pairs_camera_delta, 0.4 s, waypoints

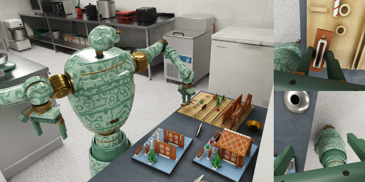R -344 175 912, 9 88 46, -95 -6 30, 110. L 339 78 1541, 9 88 47, 62 32 -72, 29. Base. Camera 871, -9 -88 -47

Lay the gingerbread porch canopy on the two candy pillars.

R: position x=+0 y=+0 z=+0 | L: position x=-5 y=-49 z=-26 rotation rx=+0.1 ry=+0.0 rz=+0.1 grip=-3 | base forward=+0 left=+0 turn_left=+0.0
